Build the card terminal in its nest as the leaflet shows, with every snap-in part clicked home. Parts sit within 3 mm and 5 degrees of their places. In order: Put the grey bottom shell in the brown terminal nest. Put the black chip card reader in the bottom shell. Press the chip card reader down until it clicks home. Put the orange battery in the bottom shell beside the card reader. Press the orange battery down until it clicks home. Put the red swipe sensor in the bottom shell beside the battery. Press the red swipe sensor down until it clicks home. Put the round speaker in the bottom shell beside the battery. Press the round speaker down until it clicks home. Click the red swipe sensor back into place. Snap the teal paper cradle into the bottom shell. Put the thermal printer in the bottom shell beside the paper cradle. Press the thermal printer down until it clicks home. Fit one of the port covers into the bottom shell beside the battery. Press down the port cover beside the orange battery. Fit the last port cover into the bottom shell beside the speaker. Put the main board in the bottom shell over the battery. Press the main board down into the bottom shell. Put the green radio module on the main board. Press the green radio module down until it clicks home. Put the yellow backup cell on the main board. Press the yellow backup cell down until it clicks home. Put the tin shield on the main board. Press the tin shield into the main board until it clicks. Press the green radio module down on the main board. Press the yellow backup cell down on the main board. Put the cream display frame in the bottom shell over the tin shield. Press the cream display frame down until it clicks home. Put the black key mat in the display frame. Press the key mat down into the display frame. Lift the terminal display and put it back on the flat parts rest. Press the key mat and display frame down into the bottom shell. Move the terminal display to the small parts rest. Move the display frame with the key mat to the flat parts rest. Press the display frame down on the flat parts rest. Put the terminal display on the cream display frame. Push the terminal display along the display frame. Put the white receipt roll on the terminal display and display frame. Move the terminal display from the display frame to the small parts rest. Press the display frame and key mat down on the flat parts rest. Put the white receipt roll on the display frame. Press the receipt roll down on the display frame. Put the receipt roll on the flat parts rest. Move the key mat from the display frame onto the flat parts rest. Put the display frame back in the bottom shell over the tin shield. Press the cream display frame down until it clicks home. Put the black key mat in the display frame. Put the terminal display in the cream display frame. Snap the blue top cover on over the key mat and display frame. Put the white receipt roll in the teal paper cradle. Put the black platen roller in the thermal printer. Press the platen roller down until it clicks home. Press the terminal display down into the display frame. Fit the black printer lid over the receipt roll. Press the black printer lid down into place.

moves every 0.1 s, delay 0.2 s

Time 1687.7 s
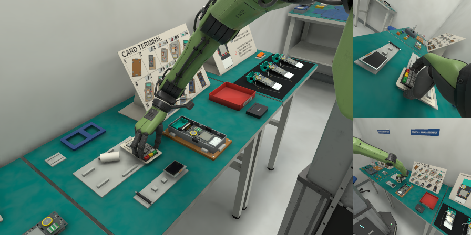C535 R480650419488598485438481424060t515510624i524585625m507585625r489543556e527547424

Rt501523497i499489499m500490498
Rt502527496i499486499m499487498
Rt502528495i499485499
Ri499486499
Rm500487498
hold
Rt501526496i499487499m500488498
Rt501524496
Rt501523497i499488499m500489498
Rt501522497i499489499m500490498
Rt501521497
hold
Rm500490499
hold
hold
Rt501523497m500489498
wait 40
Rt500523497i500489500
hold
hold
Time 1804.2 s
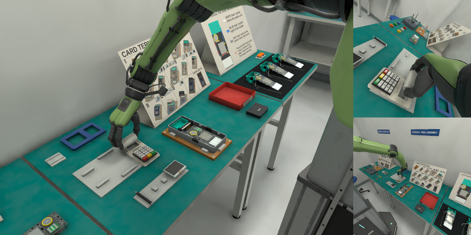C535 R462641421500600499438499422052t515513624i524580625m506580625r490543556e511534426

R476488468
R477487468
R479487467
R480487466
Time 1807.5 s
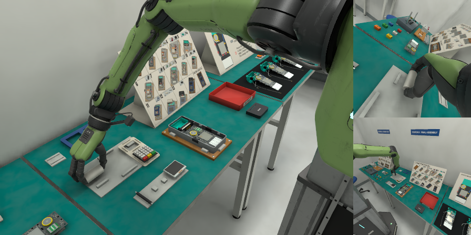C535 R442647392499600500438499421052t515513624i524580625m506580625r490543556e495540421

R500503500
R500504500
R500504500
R500503500
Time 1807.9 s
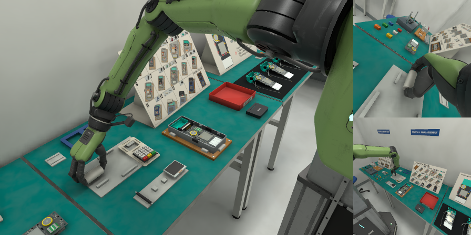C535 R442648392499600499438499421052t515513624i524580625m506580625r490543556e495541421

R501503499
hold
R500499500
hold
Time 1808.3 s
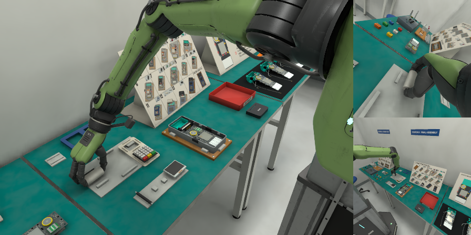C535 R442649392499600499438499421052t515513624i523580625m506580625r490543556e495542421

hold
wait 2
Rt501515498i500493499m499493498r500501500
Rt500506500i500497500m500497500
Rt500499500i500501500m500501500r500499500
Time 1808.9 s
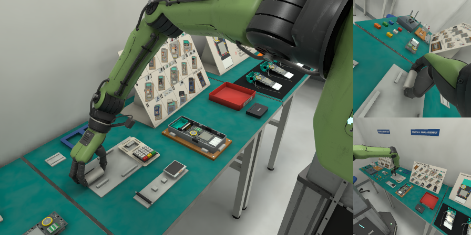C535 R442649392499600499438499421051t515513624i523580625m507580625r490543556e495542421

Rt500498500i500502500m500502500r500499500
Rt500498500i500503500m500503500
Rt500497500i500504500m500504500
Rt500496500i500504500m500504500r500499504
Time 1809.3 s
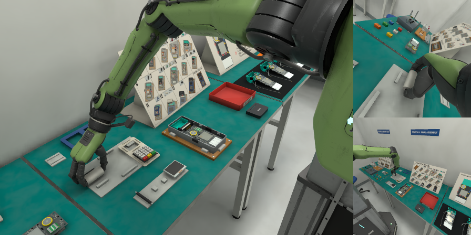C535 R442649392499600499438499421056t515511624i524582625m506582626r490542556e495542421

Rr500499505
Ri500501500r500499505
Rr500499505
Rr500499505
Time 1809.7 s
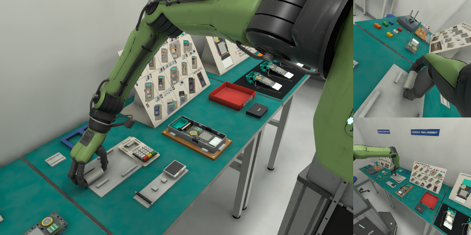C535 R442649392499600499438499421064t515507625i524586625m506586626r490541560e495542421

hold
hold
R500499500
R500495500e500495500
R500487500e500487500
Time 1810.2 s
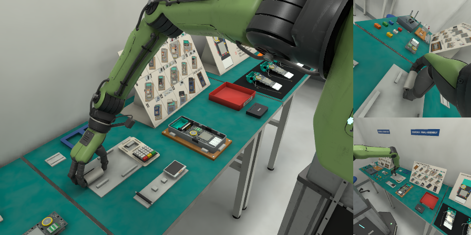C535 R442649392499600499438499421064t515507625i524586625m506586626r490540566e495542421

R501479500e499480500
R501473499e498475499
R501470499e496473498
R501471500e497474499
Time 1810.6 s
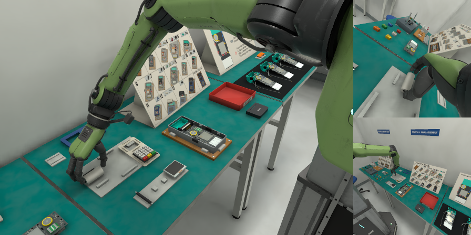C535 R442644392499600499438499421064t515507625i524586625m506586626r490540566e495537421

R502473501e499476499
R502475500e500477500
R502474500e500477500
R502473500e499477500
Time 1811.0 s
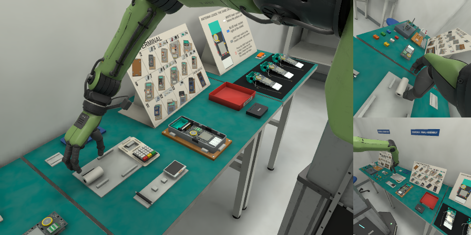C535 R442633392500600499439500421064t515507625i524586625m506586626r490540566e494526420

R502475500e500477500
R502479500e503480501
R502486499
hold
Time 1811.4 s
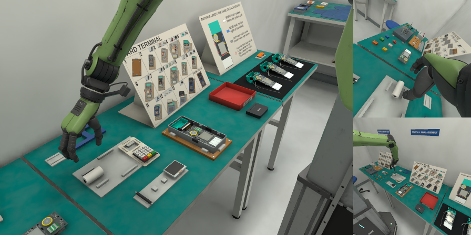C535 R442624392500600499439500421064t515507625i524586625m506586626r490540566e494517420

R500500500
hold
hold
hold
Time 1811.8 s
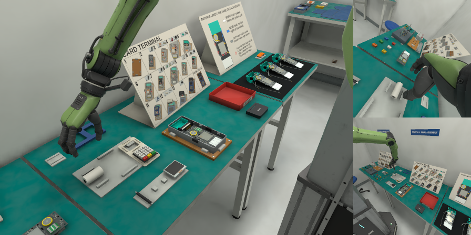C535 R442620392499600500438499421064t515507625i524586625m506586626r490540566e495513421

R506504505
R512509512500501500500t500501500m500499500
R520515520m500500499
R526519525500502500500
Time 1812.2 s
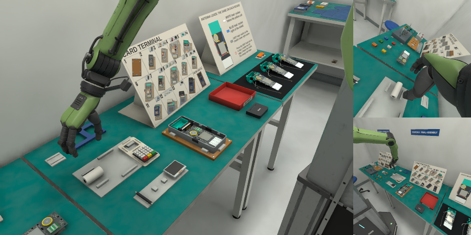C535 R443621393499600500438499421064t515507625i524586625m506586626r490540566e496514421

R531521527
R532520525500502500500
R534520523i500499500m500500501
R536520522501502499500
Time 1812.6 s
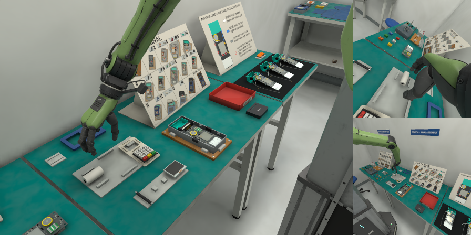C535 R453628402499600499436499423063t515508625i524586625m506586625r490540566e504520424

R537519521
R536518520501502499500
R531514515
R523510510
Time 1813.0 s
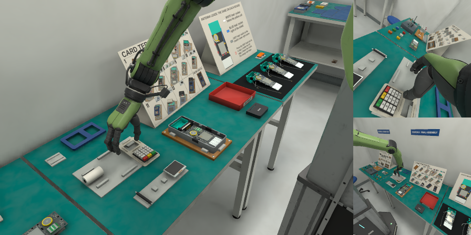C535 R467636412499600500434500424063t515508625i524586625m506586626r490540566e515526427

R512505505
hold
hold
hold
